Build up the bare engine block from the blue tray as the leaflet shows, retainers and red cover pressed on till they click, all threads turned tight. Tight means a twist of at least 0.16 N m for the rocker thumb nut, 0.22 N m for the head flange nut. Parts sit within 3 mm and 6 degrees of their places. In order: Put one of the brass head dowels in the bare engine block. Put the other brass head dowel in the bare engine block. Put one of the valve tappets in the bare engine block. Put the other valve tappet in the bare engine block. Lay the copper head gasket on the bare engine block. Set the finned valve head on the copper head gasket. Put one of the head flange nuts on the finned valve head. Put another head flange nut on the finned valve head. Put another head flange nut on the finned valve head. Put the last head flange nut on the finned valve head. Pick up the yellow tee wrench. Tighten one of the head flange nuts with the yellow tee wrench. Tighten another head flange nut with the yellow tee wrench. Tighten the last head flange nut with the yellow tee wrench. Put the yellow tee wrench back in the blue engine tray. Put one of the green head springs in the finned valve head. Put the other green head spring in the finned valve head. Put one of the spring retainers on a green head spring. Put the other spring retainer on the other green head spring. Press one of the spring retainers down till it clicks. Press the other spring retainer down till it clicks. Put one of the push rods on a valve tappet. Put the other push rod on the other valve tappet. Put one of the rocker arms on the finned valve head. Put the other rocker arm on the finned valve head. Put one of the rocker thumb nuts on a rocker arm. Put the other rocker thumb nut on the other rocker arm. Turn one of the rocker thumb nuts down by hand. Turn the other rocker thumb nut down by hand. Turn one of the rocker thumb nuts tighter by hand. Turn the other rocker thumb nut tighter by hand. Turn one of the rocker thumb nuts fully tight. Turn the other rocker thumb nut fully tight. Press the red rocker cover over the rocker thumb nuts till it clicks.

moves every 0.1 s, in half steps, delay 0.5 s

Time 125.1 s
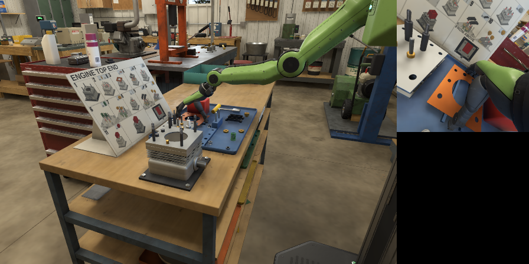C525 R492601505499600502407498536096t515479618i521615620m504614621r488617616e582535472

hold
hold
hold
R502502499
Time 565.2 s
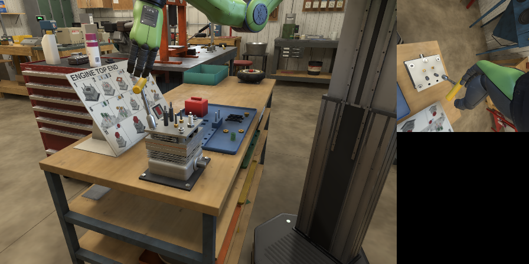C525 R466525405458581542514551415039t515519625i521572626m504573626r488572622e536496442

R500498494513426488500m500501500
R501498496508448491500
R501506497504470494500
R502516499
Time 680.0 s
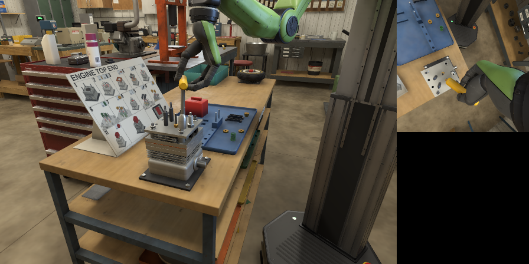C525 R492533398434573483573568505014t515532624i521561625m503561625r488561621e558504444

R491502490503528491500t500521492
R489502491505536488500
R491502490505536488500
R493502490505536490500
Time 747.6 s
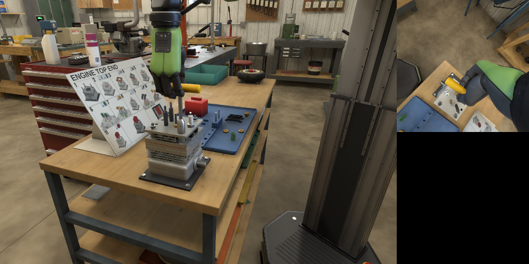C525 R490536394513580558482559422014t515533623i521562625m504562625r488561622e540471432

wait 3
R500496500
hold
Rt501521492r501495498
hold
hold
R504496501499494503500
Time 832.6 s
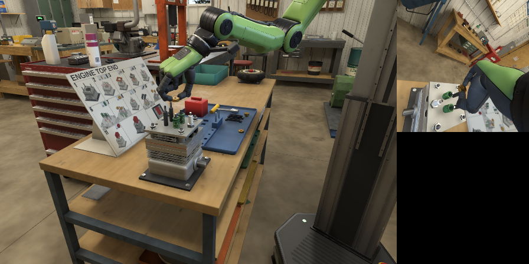C525 R485548405482598512419493441007t517531607i518561608m506545564r490542558e569512460

hold
R500506500504494501500
R499512498506490504500
R497524499503492503500
R498534501
R500532500500498500500
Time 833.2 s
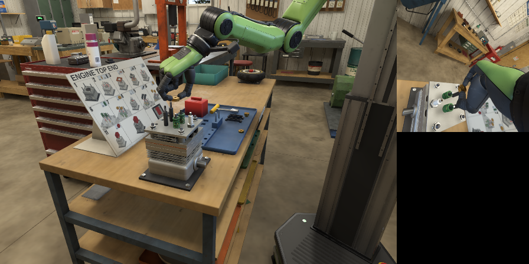C525 R485548406482598513419493442007t517531607i518561608m506545564r490542558e569512460

R500524500
R500514500
hold
hold
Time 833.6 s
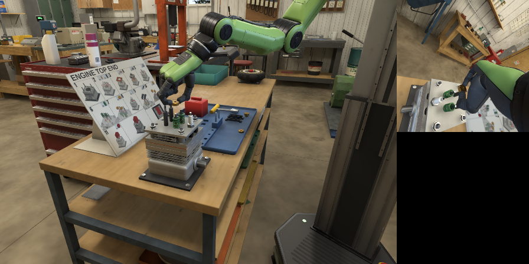C525 R484552406479597515422493438007t517531607i518561608m506545564r490542558e569512460

hold
hold
R502502499
R503504497500498500500
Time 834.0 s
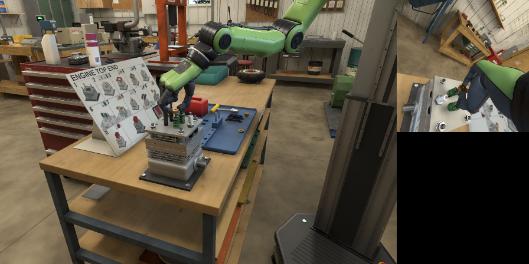C525 R484556406479597514423493437007t517531607i518561608m506545564r490542558e570512460

R503508497
R501508497
hold
R500502500
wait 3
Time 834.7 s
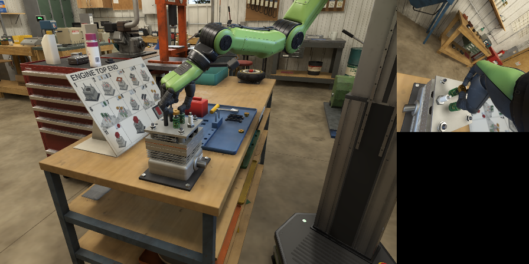C525 R484557405479597514423493436007t517531607i518561608m506545564r490542558e570512460

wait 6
R501502497
hold
hold
hold
R500502500t501501499i500497499
Rt501500500i500499500
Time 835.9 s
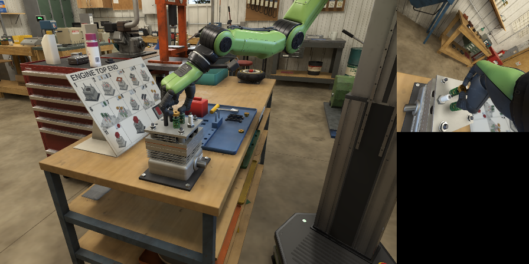C525 R484558405479597514423493436007t517531607i518561608m506545564r490542558e570512460

Rt500498500i500502500
Rt499497500i500503499
Rt499496501i500504499
Rt499495500i499506500m500499502r500499502
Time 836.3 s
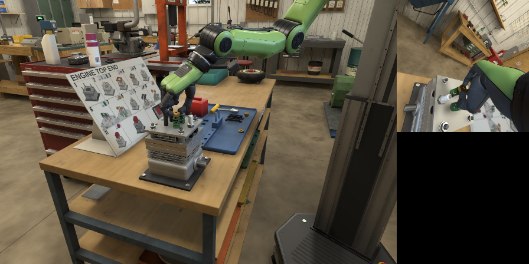C525 R484558405479597514423493436007t516531607i518562608m506545564r490542558e570512460

Rt500497499m500499505r500499505
Rt501499499i500502500m500500506r500499505
Rm500500506r500499505
Ri500500499m500500505
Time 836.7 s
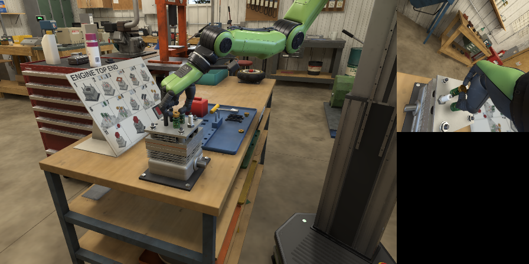C525 R484558405479597514423493436010t517529607i518564608m506545564r490542558e570512460

R500490500r500500502
R500476500r500500501
R500474500r500500501
R500486500
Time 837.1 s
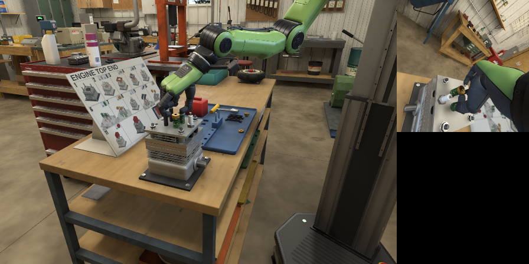C525 R484558405479597514423493436017t516525606i517569608m506544569r490541562e570512460

hold
hold
hold
hold
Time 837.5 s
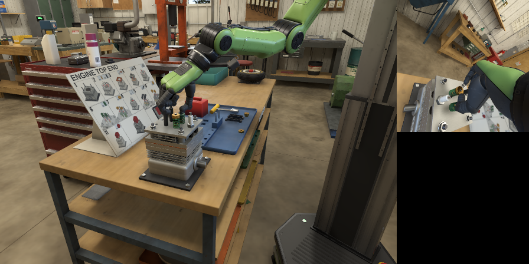C525 R484555405479597514423493436017t517525606i517569607m506544574r490540565e570512460

R499472498499502498500t500498500i500501500
R500442500499506498500
R504424507499510496500t500499500
R513428515498516492500
R523458526496522487500
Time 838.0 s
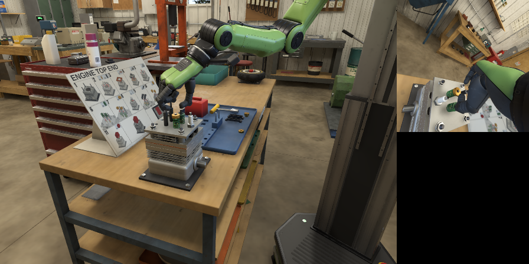C525 R484554405479597514423493436017t517525606i517569607m506544574r490540566e570512460

R532498534495528483500
R536528539494532481500
R536540541494532481500
R537544543495532483500
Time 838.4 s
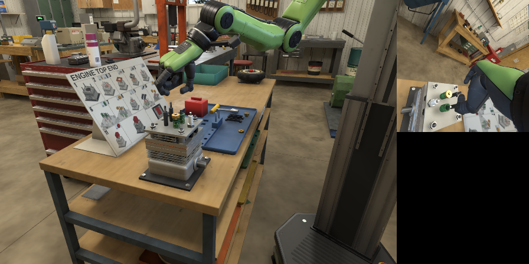C525 R485542406482597515420494441019t517523606i517570607m506544574r490540566e568511460

R539544542495534483500
R539542544495536485500
R537540545496536487500
R537538545498534486500
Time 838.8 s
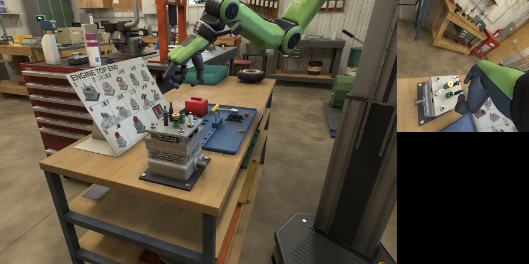C525 R492543413497599512409502459018t517523606i517570607m506544574r490540566e569512464

R539538544498536486500
R539534544498536488500
R538532547499536490500
R539530549501536491500
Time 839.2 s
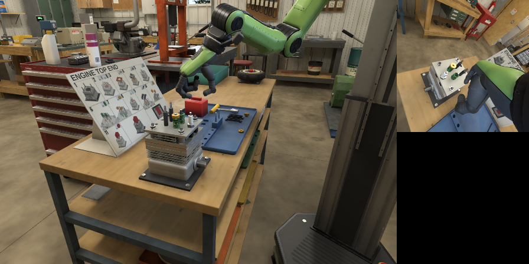C525 R502553424512599506402513486018t517523606i517570607m506544574r490540566e574517473

R539530549501538491500
R539528549502538493500
R539526549502536493500
R539524550504536494500
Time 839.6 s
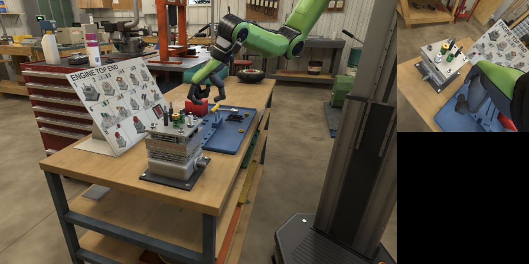C525 R510560432521598501403521509018t517523606i517570607m506544574r490540566e578519478

R539520550505538496500
R539520550505538496500
R539518550506536498500
R540516552508536499500
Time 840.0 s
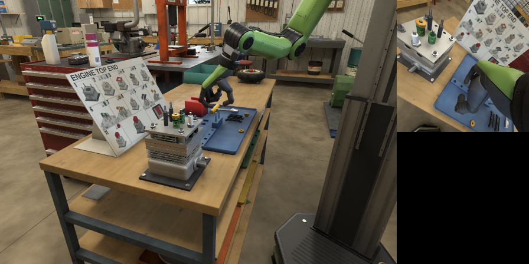C525 R518566442526596495410526536018t517523606i517570607m506544574r490540566e583520485

R540514552508538499500
R540512552509538501500
R540510552509536503500
R538510553511536503500
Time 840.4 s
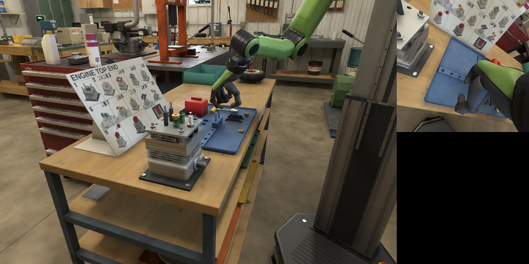C525 R527571453526596490424527560018t517523606i517570607m506544574r490540566e587521492

R535512550511536503500
R528516541511536503500
R520520531509536503500
R515528520509538501500
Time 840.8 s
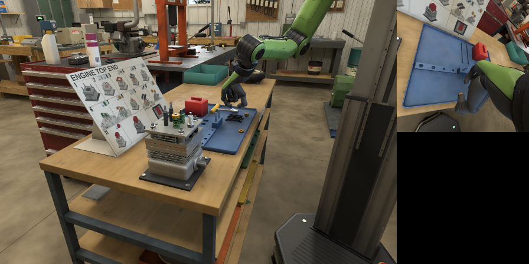C525 R535574464522597489444522580018t517523606i517570607m506544574r490540566e592521499

R511534513509538501500
R506540506508536499500
R503542501510536497500
R500540500511536496500
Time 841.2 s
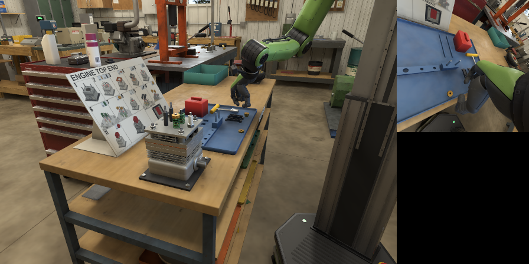C525 R542577474517598491467514593018t517523606i517570607m506544574r490540566e596520504

R499540498511536496500
R499538498513534496500
R499534498513530494500
R500530500511522494500
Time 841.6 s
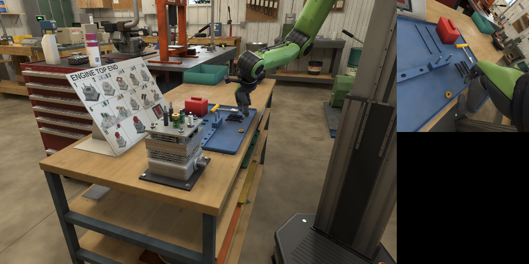C525 R544586476515599494497507600018t517523606i517570607m506544574r490540566e595522498

R500524500508514498500
R500514500
R500504500500502500500
hold
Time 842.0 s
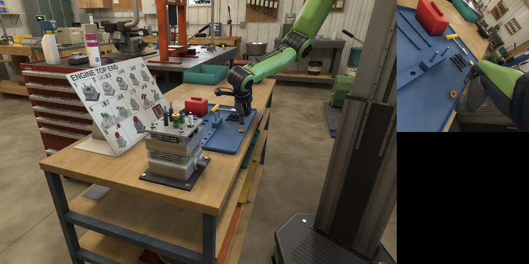C525 R544593476517599498520498598018t517523606i517570607m506544574r490540566e590522490

hold
R502500499
hold
hold
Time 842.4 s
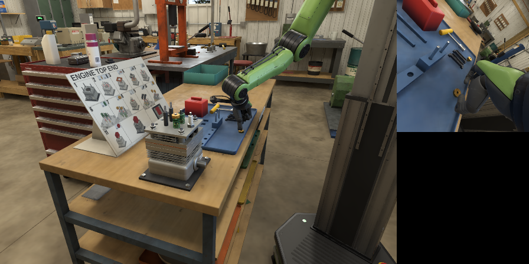C525 R544597476519598501529493596018t517523606i517570607m506544574r490540566e586522484

hold
R499514498500502500500
R499528496500506500500
R500530494500506500500
R499524498500504500500
R500514500
hold
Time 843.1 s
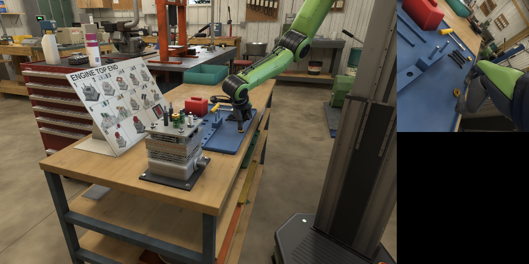C525 R544597476519598501529494596018t517523606i517570607m506544574r490540566e586522484

R500500500501500502500
hold
R500500500500500500500
Rt500504500i500496500
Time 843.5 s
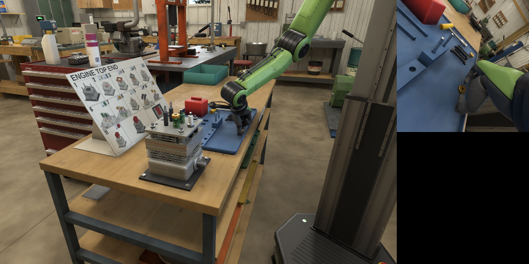C525 R544604476519598500532493594018t517523606i517570607m506544574r490540566e583521479

Ri500495500
Rt501504500
Rt501503500i501495500
Ri501495500
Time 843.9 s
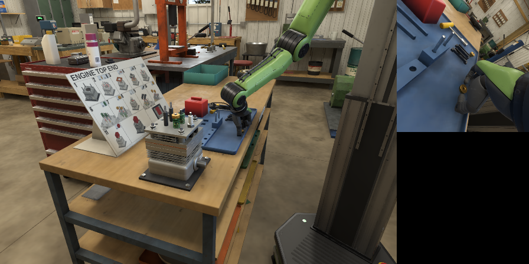C525 R544604475519598500533494594018t517524606i517570607m506544574r490540566e584521479

Rt500502500i500495500
Rt500501500i499500500
Rt500501499i500498499r500500499
Rt500502499i501497498m500500497r500500497
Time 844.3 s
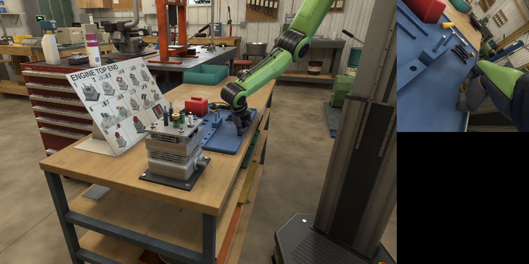C525 R544604475519598500532494594012t517528606i517565608m506544574r490540566e583521479

hold
Rt500503499i501495498m500500497r500500497
Rm500500497r500500497
Rm500500497
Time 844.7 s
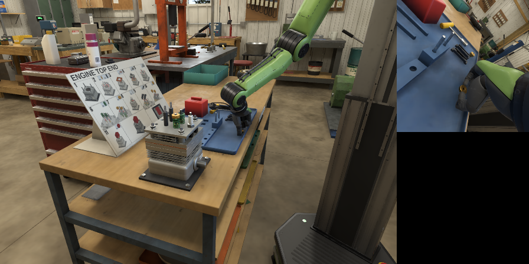C525 R544604475519598500532494594009t517529606i518563608m506544574r490540566e583521479

Rm500500497r500500497
Rm500500497r500501497
hold
R500496500m500501498r500501499
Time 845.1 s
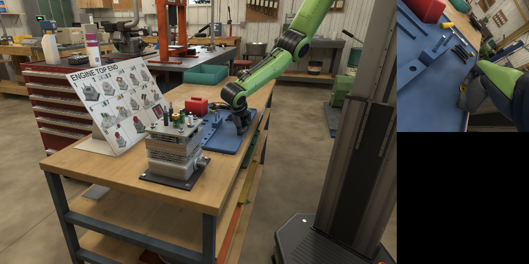C525 R544604475519598500533494594008t518530606i518562608m506544570r490540562e583521479

R500490500500498500500
R500486500
R503482501500498500500
R502476499500496500500
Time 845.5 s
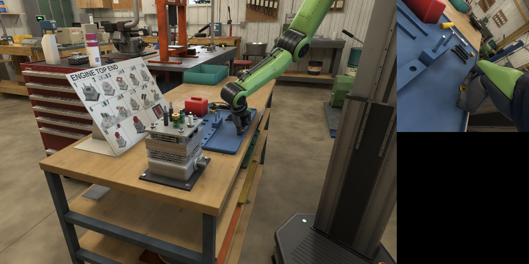C525 R544604475519598500532494594007t518531606i518562608m506544566r490541558e583521479

R500474500500496500500
R500482500500496500500
hold
hold
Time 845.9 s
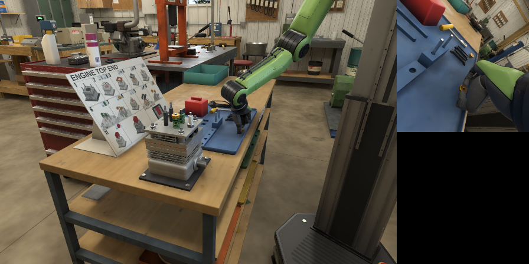C525 R544601475519598500531494595008t518531606i518562608m506545565r490542558e585522481

hold
hold
hold
R496490489495494497500
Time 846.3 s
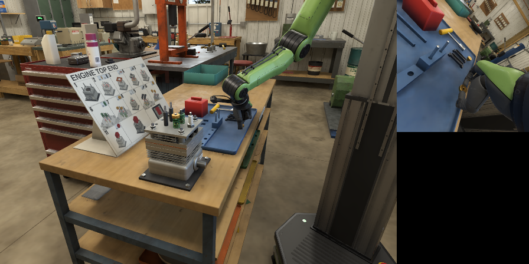C525 R544597476518598501529494596008t518531606i518562608m506545565r490542558e586522484

R493482477491486497500
R488486462484478495500
R487496452479472492500
R483500447477470493500
R483500447479470492500
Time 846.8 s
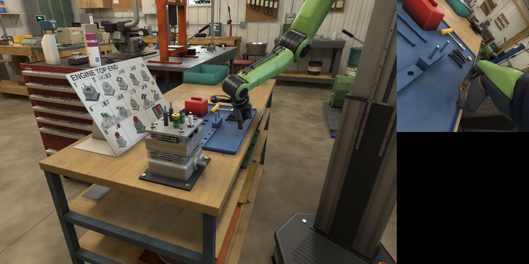C525 R544597475519598501528494596008t518531606i518562608m506545565r490542558e586522484

R484498444479470494500
R484496444479468494500
R485496446480468496500
R485496446480468496500
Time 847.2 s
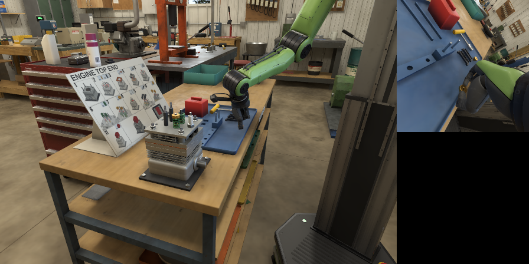C525 R541595465525596490508508599008t518531606i518562608m506545565r490542558e586522481

R484494444480468496500
R486492444480468498500
R487490445481466500500
R485488448483466499500
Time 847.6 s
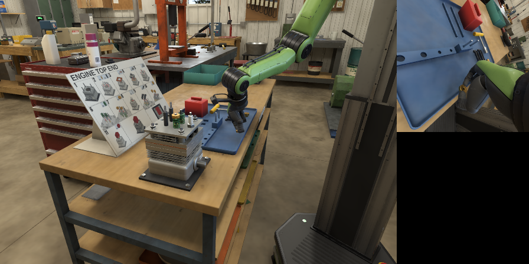C525 R538594455532593483489521597008t518531606i518562608m506545565r490542558e585522478

R485488448483466499500
R487486445484466501500
R487486447484466501500
R485484448486466502500
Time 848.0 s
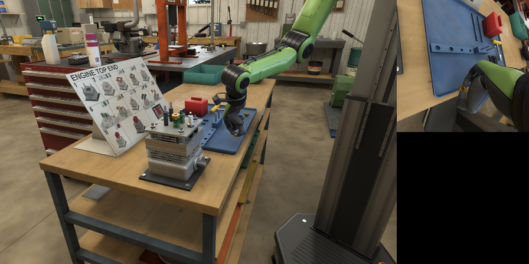C525 R535592442540589479464536586008t518531606i518562608m506545565r490542558e584521472

R486482450486466502500
R486482450487464504500
R486480450487464504500
R488480449487464506500
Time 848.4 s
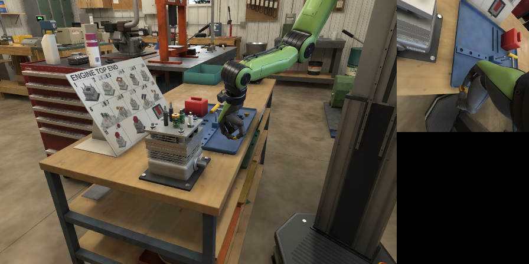C525 R532590432545587479446545571008t518531606i518562608m506545565r490542558e583521468

R488480449487464506500
R487478452488466508500
R487476452488466508500
R487476452490464509500
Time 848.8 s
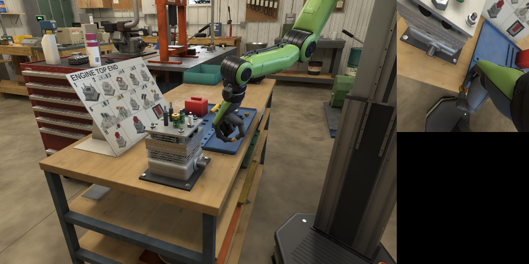C525 R529586421548586482429550550008t518531606i518562608m506545565r490542558e582520464

R487474452490464509500
R487474454491466511500
R485472454492466513500
R486472456492466513500
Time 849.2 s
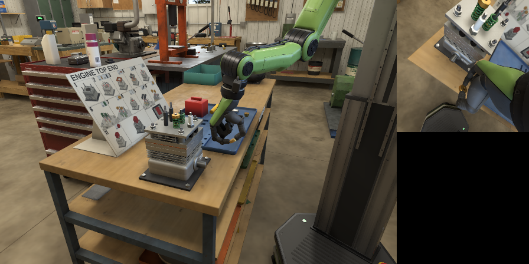C525 R526582411548587487417549525008t518531606i518562608m506545565r490542558e581519459

R486472456494466513500
R485470454494466514500
R485470454495466516500
R488468456495466516500
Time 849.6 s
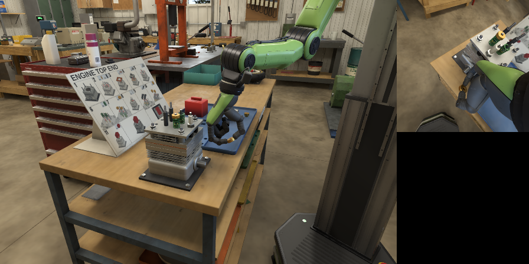C525 R523575400542590494409542496008t518531606i518562608m506545565r490542558e580517453

R489466457495466518500
R487466458495466518500
R484464457495468518500
R486464456496468520500
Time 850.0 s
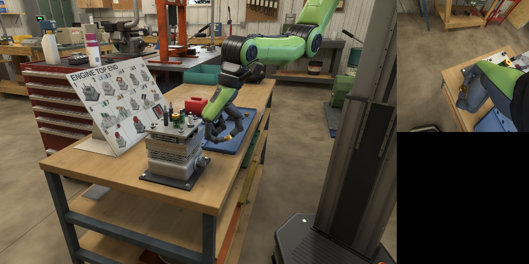C525 R520570392535594499410533474008t518531606i518562608m506545565r490542558e580515450

R487462458497468522500
R485462461498470521500
R485460461498470521500
R487460458499470523500
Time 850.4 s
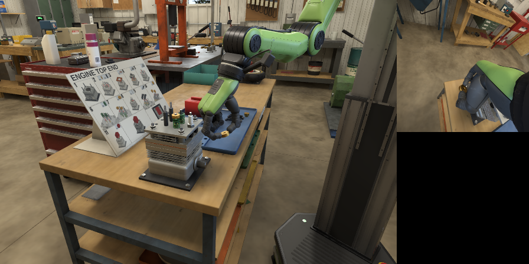C525 R516562382520598504417519448008t518531606i518562608m506545565r490542558e579512444

R487460460499470523500
R488464462499474523500
R490474470500480519500
R493488479500486513500
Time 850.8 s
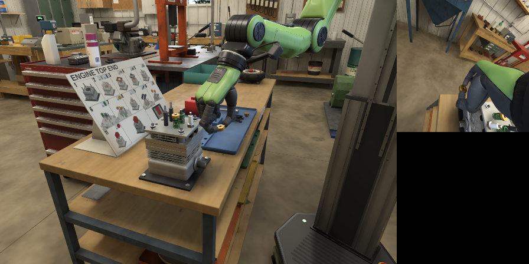C525 R512554373503600505429506430008t518531606i518562608m506545565r490542558e578510440

R497496490501492508500
hold
R500500500
Rt498502499r500501499
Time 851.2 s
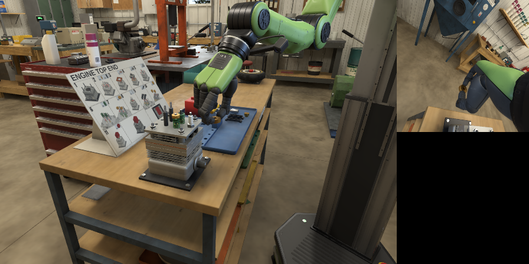C525 R508547366487599504443496418008t518531606i518562608m506545565r490542558e578508437

B500500498
B500500490
B500500473
R499500503 B500500455
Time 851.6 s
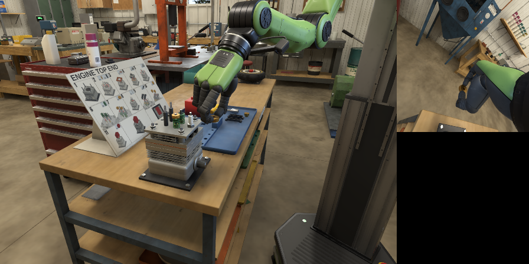C525 R508546364482598503448493415008t518531606i518562608m506545565r490542558e578508436

B500500443
R499498504 B500500437
B500500438
B500500445
